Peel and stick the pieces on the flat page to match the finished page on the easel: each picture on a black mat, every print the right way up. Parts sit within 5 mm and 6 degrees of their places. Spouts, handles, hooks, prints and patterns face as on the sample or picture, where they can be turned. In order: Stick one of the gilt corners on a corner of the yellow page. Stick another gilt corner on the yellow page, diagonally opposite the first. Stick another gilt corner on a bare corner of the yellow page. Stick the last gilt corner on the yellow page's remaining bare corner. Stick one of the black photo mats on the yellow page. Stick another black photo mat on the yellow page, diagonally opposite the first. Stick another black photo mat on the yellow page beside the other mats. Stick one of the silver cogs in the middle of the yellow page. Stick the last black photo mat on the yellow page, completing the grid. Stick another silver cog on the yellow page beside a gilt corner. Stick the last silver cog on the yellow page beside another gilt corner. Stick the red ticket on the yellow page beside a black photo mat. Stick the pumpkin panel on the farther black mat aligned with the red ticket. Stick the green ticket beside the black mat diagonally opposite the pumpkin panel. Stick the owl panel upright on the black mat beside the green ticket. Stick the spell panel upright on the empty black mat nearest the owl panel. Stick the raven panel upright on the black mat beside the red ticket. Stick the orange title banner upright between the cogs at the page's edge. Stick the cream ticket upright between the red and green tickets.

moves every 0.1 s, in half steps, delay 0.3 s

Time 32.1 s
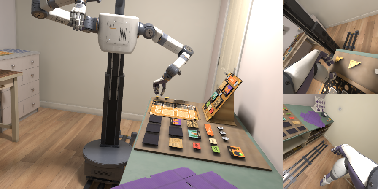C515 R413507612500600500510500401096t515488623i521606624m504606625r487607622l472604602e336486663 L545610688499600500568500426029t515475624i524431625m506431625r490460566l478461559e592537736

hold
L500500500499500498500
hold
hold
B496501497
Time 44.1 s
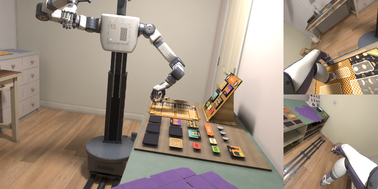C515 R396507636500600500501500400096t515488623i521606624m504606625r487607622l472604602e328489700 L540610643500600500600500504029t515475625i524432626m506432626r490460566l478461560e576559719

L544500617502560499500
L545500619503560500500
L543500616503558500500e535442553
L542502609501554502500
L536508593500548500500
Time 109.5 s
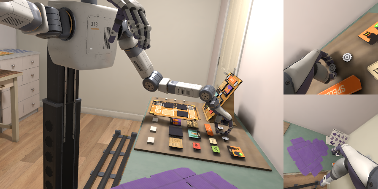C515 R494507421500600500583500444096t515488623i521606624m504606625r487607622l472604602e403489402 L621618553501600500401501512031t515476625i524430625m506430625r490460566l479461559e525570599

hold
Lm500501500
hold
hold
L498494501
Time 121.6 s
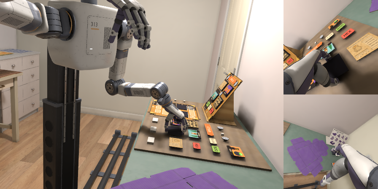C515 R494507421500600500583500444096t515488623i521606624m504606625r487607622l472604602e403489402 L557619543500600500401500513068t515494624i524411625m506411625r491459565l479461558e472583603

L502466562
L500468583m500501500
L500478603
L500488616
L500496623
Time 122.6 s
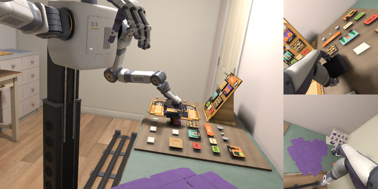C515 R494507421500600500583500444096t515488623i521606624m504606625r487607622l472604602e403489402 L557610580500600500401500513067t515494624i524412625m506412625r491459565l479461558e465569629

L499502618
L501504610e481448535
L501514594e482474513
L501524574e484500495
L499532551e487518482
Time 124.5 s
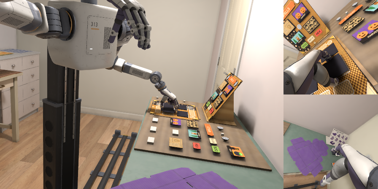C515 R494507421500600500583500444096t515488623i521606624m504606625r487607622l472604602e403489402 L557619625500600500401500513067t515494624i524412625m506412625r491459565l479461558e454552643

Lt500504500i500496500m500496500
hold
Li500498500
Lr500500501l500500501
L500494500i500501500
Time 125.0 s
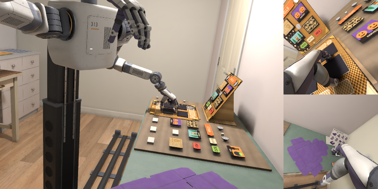C515 R494507421500600500583500444096t515488623i521606624m504606625r487607622l472604602e403489402 L557619625500600500401500514072t515496624i524409626m506410625r491459565l479461558e455551644

L503488500
L514486499500500497500
L527488499500500493500
L540492497498500491500
L548496497497500490500
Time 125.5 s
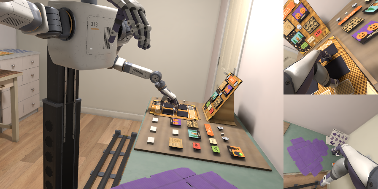C515 R494507421500600500583500444096t515488623i521606624m504606625r487607622l472604602e403489402 L557618625500600500401500514074t515498624i524409625m506408625r491459566l479461559e455551644

L545502496498500491500
L536508498500498493500
L520512500
L507514500500500497500
L500512500
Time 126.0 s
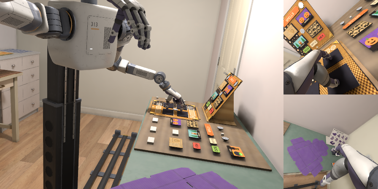C515 R494507421500600500583500444096t515488623i521606624m504606625r487607622l472604602e403489402 L567617624507600498401507514074t515498624i524409625m506408625r491459566l479461559e460554643

hold
hold
hold
L500504500
L502496496500500500500t501492501i500505500m500506500
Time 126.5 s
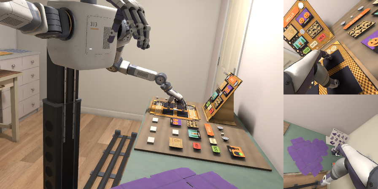C515 R494507420500600500583500444096t515488623i521606624m504606625r487607622l472604602e403489402 L569618624508600499401508513075t514499624i524409625m506408625r491459566l479461559e463555643

L508482484500500503500t501486501i500512500m500512500
L519468468501500504500t500487500m500512500
L530462450502500506500t500490500i500511500m500511500
L539468435502500506500t500498500i500505500m500505500
L548478418500500507500t500498500i500504500m500504500
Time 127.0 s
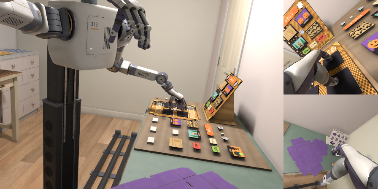C515 R494507421500600500583500444096t515488623i521606624m504606625r487607622l472604602e403489402 L570616622506600499401506513058t515489625i524417626m506416625r491459566l479461559e463556643

L556488405500500507500t500501500i500501500m500501500
L561496396t500493499i500505499m500504499r499500499
L563500394500500503500t500497500i500501500m500501500r499500500
L562500393t500491499i500504500m500505499r500500499l500500499
L563498392t500501500i500498500m500499500r500500501l500500501
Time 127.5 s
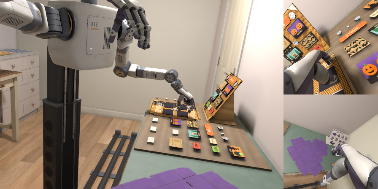C515 R494507421500600500583500444096t515488623i521606624m504606625r487607622l472604602e403489402 L581610604501600500401501513045t515484625i523425626m506424625r491459566l479461559e477562639

L562500390
L562500390500498500500l500500501
L561500391
L562500393
L563500392
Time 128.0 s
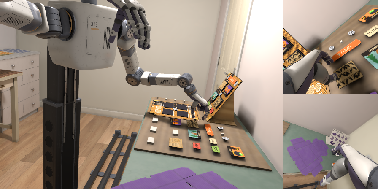C515 R494507421500600500583500444096t515488623i521606624m504606625r487607622l472604602e403489402 L596610577500600500401500513040t515480624i524426625m506426625r490459566l479461560e499570625

L562500393
L557500399
L550500410
L542506426
L534512442
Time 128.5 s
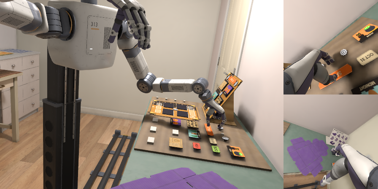C515 R494507421500600500583500444096t515488623i521606624m504606625r487607622l472604602e403489402 L611610551499600500401499512041t515481624i524425625m506425625r490459566l479461560e517574602

L523516460
L515514476
hold
L500504497
hold
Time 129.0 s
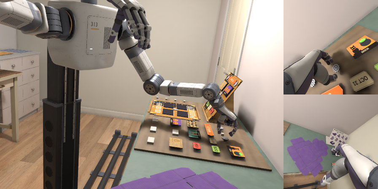C515 R494507421500600500583500444096t515488623i521606624m504606625r487607622l472604602e403489402 L620613536499600500401499513041t515481624i524425625m506425625r490459566l479461560e527571586

hold
hold
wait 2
L500508500
L500516500500500497500t500499500i500499500
L500524500t500498500i500500501r500500499l500500499
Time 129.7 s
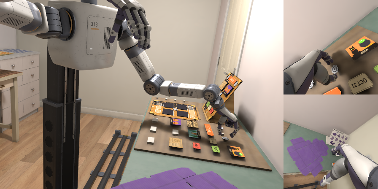C515 R494507421500600500583500444096t515488623i521606624m504606625r487607622l472604602e403489402 L620613535500600500401500513041t515481624i524425625m506425625r490459566l479461560e527571585

L498522501i500502500m500502500r500501500
L500518500i500501500m500500501r500500499
L500512500i500501500m500499500r500500501l501500500
Lt500499500i500501500m500499500r500500499
L500502500t499500500m500501500r500500501
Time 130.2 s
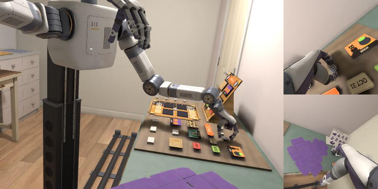C515 R494507421500600500583500444096t515488623i521606624m504606625r487607622l472604602e403489402 L620617535501600500401501513039t515479624i524426625m506426625r490460566l478461559e526572584

Lt500497500i500504500m500505500
Lt500499500i500501500m500501500r500500499
Lt500498500i500503500m500503500r500500499
Li500501500m500501500
Lt500501500i500501500m501500500r500500501
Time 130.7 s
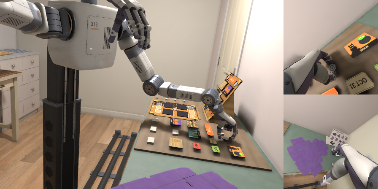C515 R494507421500600500583500444096t515488623i521606624m504606625r487607622l472604602e403489402 L620619535501600500401501513035t515478624i524428625m506428625r490460566l479461559e526572584

L496500501t500499500i500501500m500501500r500499500
L493500500r500500501
L493500500
hold
hold
hold
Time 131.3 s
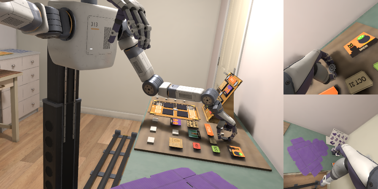C515 R494507421500600500583500444096t515488623i521606624m504606625r487607622l472604602e403489402 L619619535501600500401501513032t515477624i524430625m506429625r490460566l479461559e525573584

Lt500499500i500501500m500501500r500500499
Ll500500499
Ll499500500
L500502500t500499500l500500499
Lt500498500i500501500r500500499
hold
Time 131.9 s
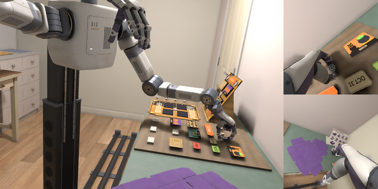C515 R494507421500600500583500444096t515488623i521606624m504606625r487607622l472604602e403489402 L619619535501600500401501513031t515476624i524431625m506430625r490460566l479461559e525573585

Lm500501500
Li500501500
Li500502500
L500498500m500501500
L498492501t500498500
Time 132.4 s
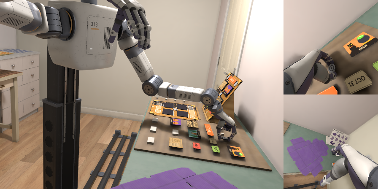C515 R494507421500600500583500444096t515488623i521606624m504606625r487607622l472604602e403489402 L619619535501600500401501513030t515475625i524431626m506430625r490460565l479461558e525573585

L496486505m500502500
L490476517
L483468530
L471466547
L460470563501500502500
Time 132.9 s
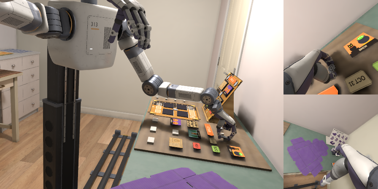C515 R494507421500600500583500444096t515488623i521606624m504606625r487607622l472604602e403489402 L619618535501600500401501513029t515475625i524432626m506431626r490460565l479461558e525573585

L449480581
L441490595
L439498602
L439500609
L442500612
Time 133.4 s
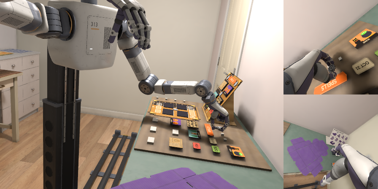C515 R494507421500600500583500444096t515488623i521606624m504606625r487607622l472604602e403489402 L611610548501600500401501512028t515475625i524432626m506432626r490460565l479461558e519574598

L445500612
L449500614500500503500
L456500614
L461500617
L468500620
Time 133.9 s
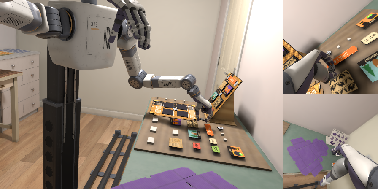C515 R494507421500600500583500444096t515488623i521606624m504606625r487607622l472604602e403489402 L597610574501600500401501512028t515475625i524432626m506432626r490460565l479461558e502572620

L476500621
L486500624
L497500625
L506502624
L515502622
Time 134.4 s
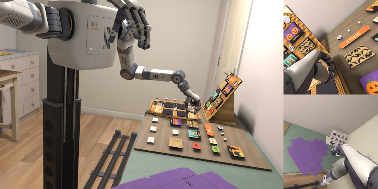C515 R494507421500600500583500444096t515488623i521606624m504606625r487607622l472604602e403489402 L588610603500600500401500513028t515475625i524432626m506432626r490460565l479461558e487563637

L522500621
L532498621
L537500618
L539500608
L537502595
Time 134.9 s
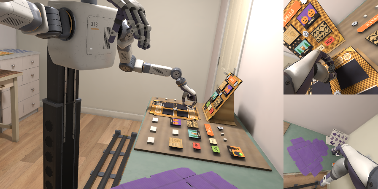C515 R494507421500600500583500444096t515488623i521606624m504606625r487607622l472604602e403489402 L589610633500600500401500513028t515475625i524432626m506432626r490460565l479461558e485553646

L532510579
L526518563
L517528542502500499500
L509532526
L504528512
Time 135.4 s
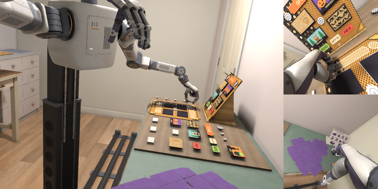C515 R494507421500600500583500444096t515488623i521606624m504606625r487607622l472604602e403489402 L598611658499600500401499513028t515475625i524432626m506432626r490460565l479461558e496548648

L502522503
hold
hold
hold
hold
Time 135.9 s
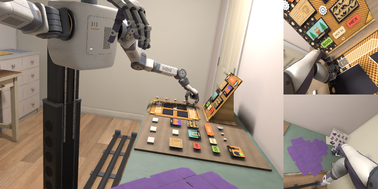C515 R494507421500600500583500444096t515488623i521606624m504606625r487607622l472604602e403489402 L601617664500600500401500513028t515475625i524432626m506432626r490460565l479461558e502549645

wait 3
L500504500500502500500
L499506498500504500500t500499500m500500499
L499506498t500499500m500500499
Lt500501500i500499500m500499500
Lt500503500i500496500m500497501
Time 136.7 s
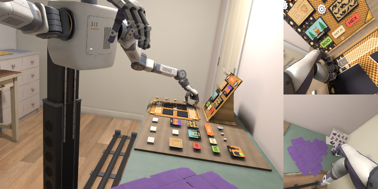C515 R494507421500600500583500444096t515488623i521606624m504606625r487607622l472604602e403489402 L601618664500600500401500513028t515475625i524432626m506432626r490460565l479461558e502550645

Lt500505500i500495500m500495501
hold
Lt500502500m500498500
Lr500500501l500500501
hold
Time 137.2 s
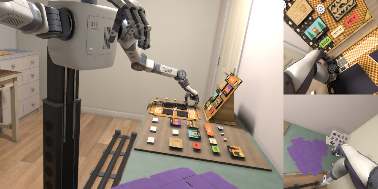C515 R494507421500600500583500444096t515488623i521606624m504606625r487607622l472604602e403489402 L600619664500600500401500514035t515478625i524428626m506428626r490460565l479461558e502550644

hold
Lt500499500
L500494500
L503488500499500498500
L513486500498500494500
L523492500499502488500
L533500500499500486500
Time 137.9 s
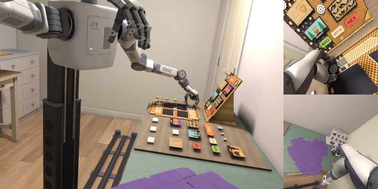C515 R494507421500600500583500444096t515488623i521606624m504606625r487607622l472604602e403489402 L601618664500600500401500514037t515479625i524427626m506427626r490460566l479461559e502550644

L533508500498500484500
L524514499
L512516499498500494500
L503512500
hold
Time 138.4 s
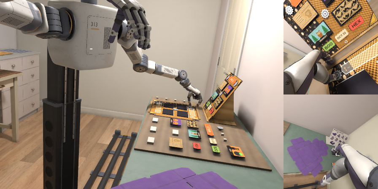C515 R494507421500600500583500444096t515488623i521606624m504606625r487607622l472604602e403489402 L607617664510600498402510515037t515479625i524427626m506427626r490460566l479461559e505552642

Lt500499499
Lt500499499
hold
L499506498t499498500
L498500497501500502500
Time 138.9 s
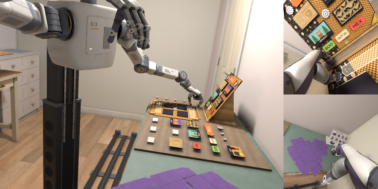C515 R494507420500600500583500444096t515488623i521606624m504606625r487607622l472604602e403489402 L608618664511599498402511514038t515480624i524427626m506427626r490460566l479461559e507553640

L491488492501500504500t499501501i500498500m500498500
L481474482502500506500e465484527
L465464467500500507500t500502500e447480535
L449464449500500507500t501501500
L436472433500500510500
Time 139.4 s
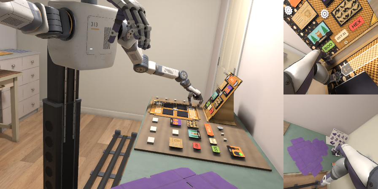C515 R494507421500600500583500444096t515488623i521606624m504606625r487607622l472604602e403489402 L607617663509600499401509515038t514479624i524426626m506426626r490460566l479461559e506552641

L430484418500500510500
L430494405500500507500
L434500397499498506500
L450500387
L468500381
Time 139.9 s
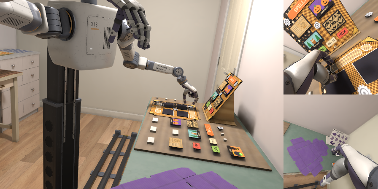C515 R494507421500600500583500444096t515488623i521606624m504606625r487607622l472604602e403489402 L593610648502600500401502514041t515481625i524425626m506425626r490460566l479461559e490549649

L494500376
L519500380
L541500381
L557500389
L567500396
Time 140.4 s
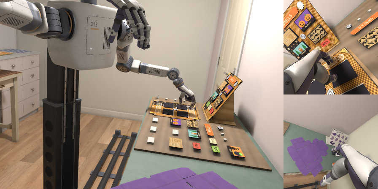C515 R494507421500600500583500444096t515488623i521606624m504606625r487607622l472604602e403489402 L584610620501600500401501513041t515481625i524425626m506425626r490460566l479461559e480555645

L575500403501498502500
L581500406
L587498409
L586500412
L582500420
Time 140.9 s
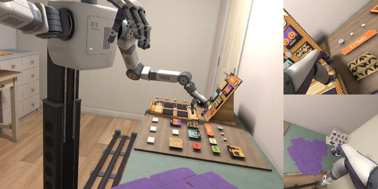C515 R494507421500600500583500444096t515488623i521606624m504606625r487607622l472604602e403489402 L599610594500600500401500513041t515481625i524425626m506425626r490460566l479461559e498563634

L572504430499500498500
L562508443
L546514458
L531514474
L515510486
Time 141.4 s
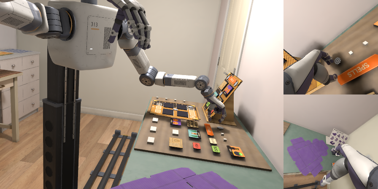C515 R494507421500600500583500444096t515488623i521606624m504606625r487607622l472604602e403489402 L619611575499600500401499513041t515481625i524425626m506425626r490460566l479461559e519566616

hold
hold
L500500500
hold
hold
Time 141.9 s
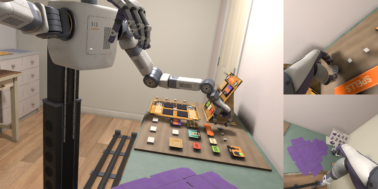C515 R494507421500600500583500444096t515488623i521606624m504606625r487607622l472604602e403489402 L624613570500600500401500513041t515481625i524425626m506425626r490460566l479461559e525566608

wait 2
L500510500
L500518500500500497500t500498500i500502500m500502500
L499524498
L500524500
L500520500
L500512500
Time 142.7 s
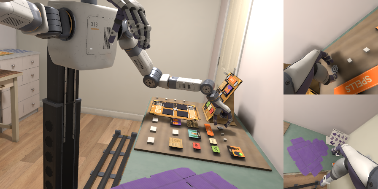C515 R494507421500600500583500444096t515488623i521606624m504606625r487607622l472604602e403489402 L625614570501600500401501513040t515481625i524426626m506425626r490460566l479461559e525567608

L500506500
hold
hold
Lt500499500i500502500m500502500
Lm500502499
